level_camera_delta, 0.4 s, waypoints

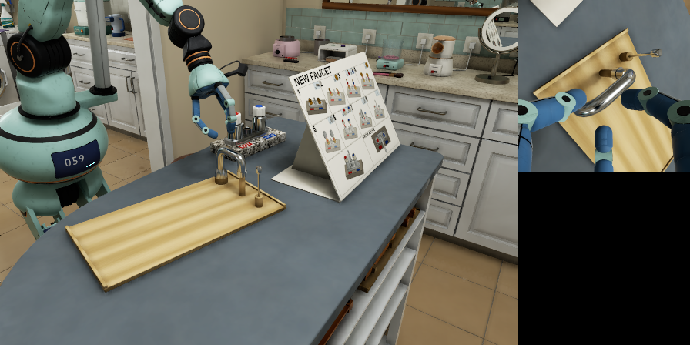R -78 306 839, 36 83 -43, -39 -28 -88, 37, tips 0 -27 147, 23 14 146, -23 13 146. Camera 1292, 0 45 89, 100 0 0

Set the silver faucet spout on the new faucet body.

R498506491499501500501t500500500i499499500m499500500
